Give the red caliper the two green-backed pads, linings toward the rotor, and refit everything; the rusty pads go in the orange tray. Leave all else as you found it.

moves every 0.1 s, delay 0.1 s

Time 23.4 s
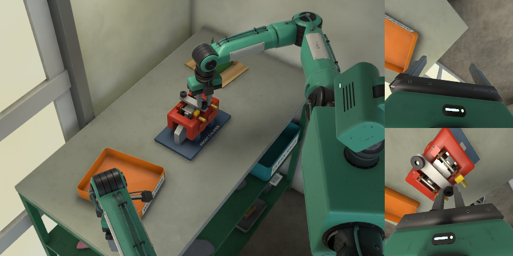C549 R513815555500600501583499556023e599758590 L451807424500600500495500400110e497764344

R502499500501445499500
R501499500501445499500
R501499499501445499500
R501499499502448500500
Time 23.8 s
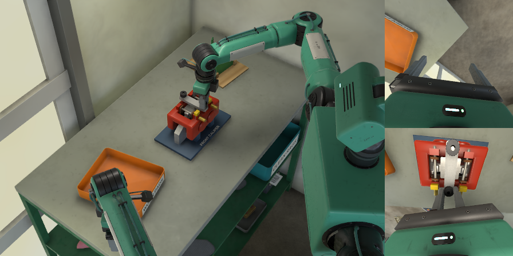C549 R513815556500600501514499599023e599758590 L451807424500600500495500400110e497764344

R501499499501467500500
hold
hold
R501499499501500500500
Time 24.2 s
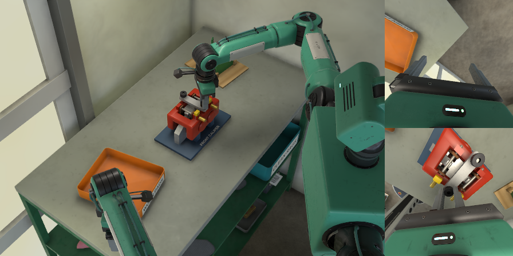C549 R513815556500600501475499597023e599757590 L451807424500600500495500400110e497764344

R501499499501500500510
hold
hold
hold
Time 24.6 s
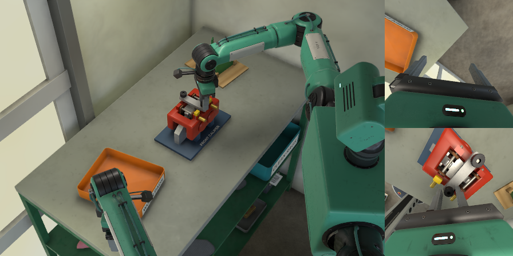C549 R512815556500600501474499597033e598758590 L450807424500600500495500400110e497764344

R502498499500504500500
R502499499500523500500
R501499499500544501500
R501499499500554501500
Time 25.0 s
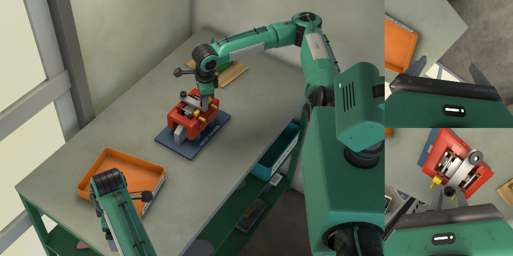C549 R513815555501600501498499600033e598758590 L451807424500600500495500400110e497764344

R502499500500555501500
R502499499500555501500
R501498499500555501500
R501499499500555500500
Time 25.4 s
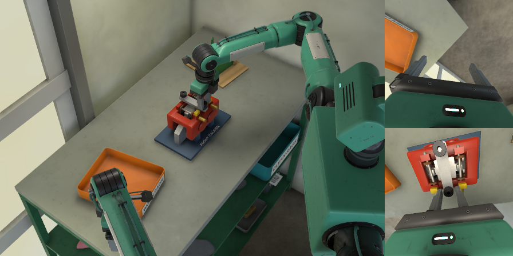C549 R513815555500600502573499569033e599757590 L450807424500600500495500400110e497764344

R501499499500556500500
R501499499500556501500
R502499499500555501500
R502499499500555501500
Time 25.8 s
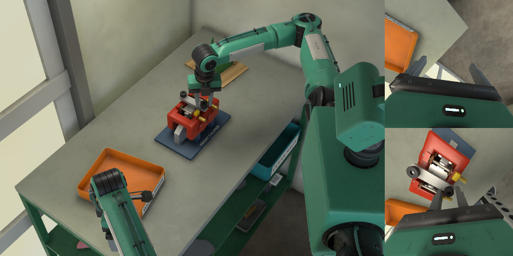C549 R512815555500600502600500492033e599758590 L450807424500600500495500400110e497764344

R502499499500555501500
R501499500500555501500
R501499500499556501500
R501499499499556501500
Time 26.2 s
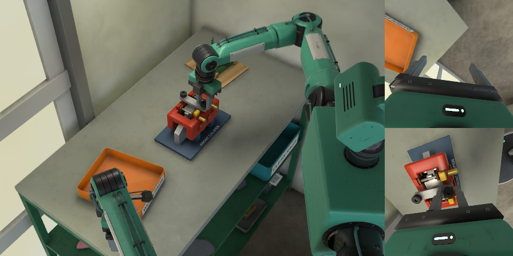C549 R512815556500600502561502421033e599758590 L450807424500600500495500400110e497764344

R502498499500555500500
R502499499500555500500
R501499499500555501500
R501499499500555501500
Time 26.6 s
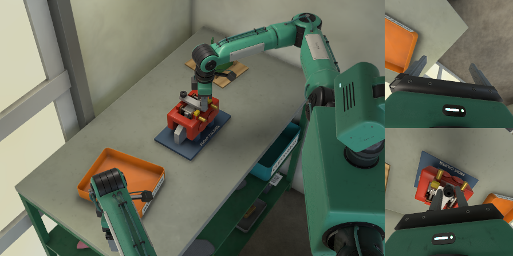C549 R513815556501600502482502402033e598759590 L450807424500600500495500400110e497764344

R502499499500555501500
R502499499500555501500
R501499499500555501500e500509500
R501499499500556501500
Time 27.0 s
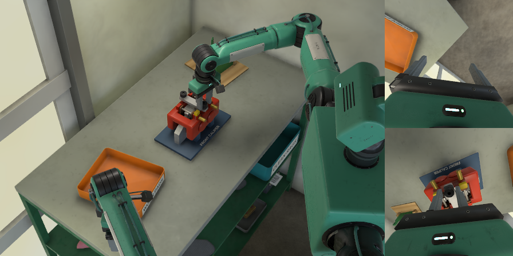C549 R513815555501600502415501448033e598759590 L450807424500600500495500400110e497765344

R501499500500555501500
R501498500500555501500
R502499499500555501500
R502499499500556501500
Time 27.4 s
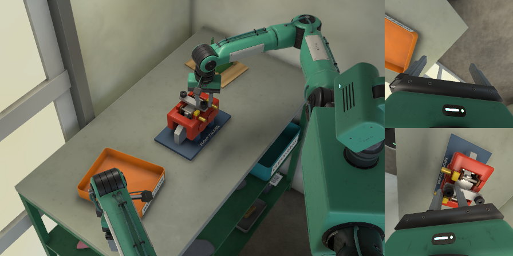C549 R512815556501600502404500528033e598760590 L450807424500600500495500400110e497765344

R502499499500552501500
R501499499500532501500
R501499499500511501500
hold
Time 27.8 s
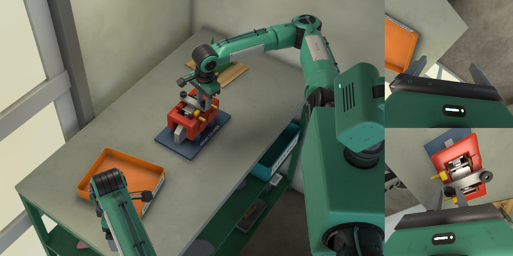C549 R513815556501600502436499577033e598760590 L450807424500600500495500400110e497765344

R502498499500500500467
hold
hold
hold
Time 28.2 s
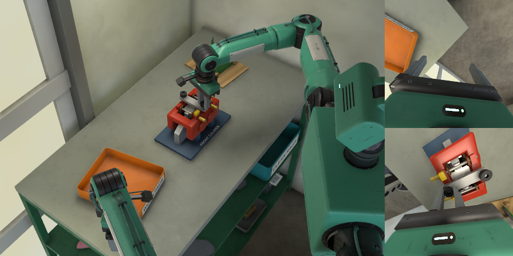C549 R513815556500600502437499578023e599760590 L450808424500600500495500400110e497765344

R502499499500496500500
R502498499500476500500
R502498499500456499500
R502498499500447499500
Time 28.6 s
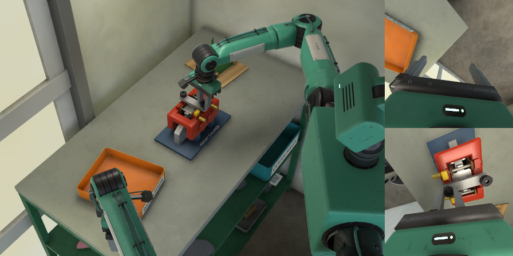C549 R512815556500600502415499552023e599759590 L450807424500600500495500400110e497765344

R502498499500445499500
R502498499501445499500
R502498499501444499500
R502498499501444499500
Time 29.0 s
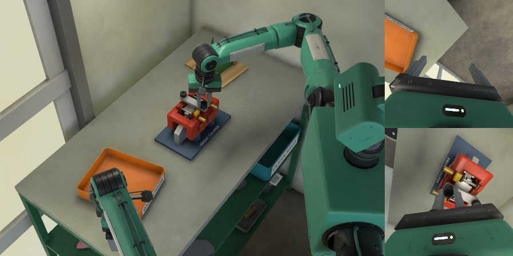C549 R512815556500600502404500472023e599759590 L450807424500600500495500400110e497765344

R502498499501445499500
R502498499501445499500
R503498499501444499500
R503498499501444499500
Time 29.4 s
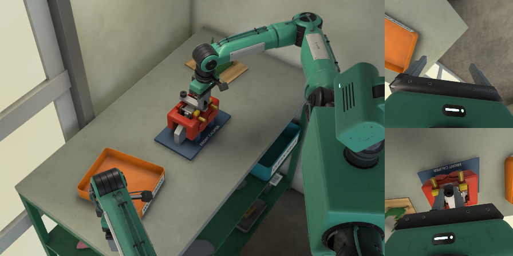C549 R512815556499600501448500415023e599758590 L450807424500600500495500400110e497765344

R503498499502445498500
R503498499502445499500
R502498499502445499500
R502498499502445499500
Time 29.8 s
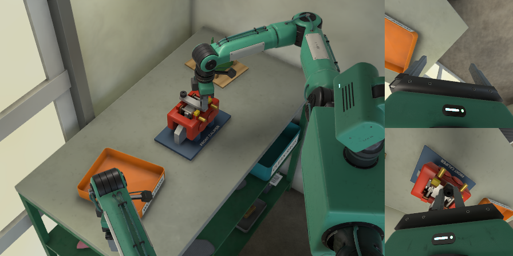C549 R512815556500600501528501404023e599758590 L450808424500600500495500400110e497765344

R502498499501445499500
R502498499501444500500
R502498499502444500500
R502498500502445500500
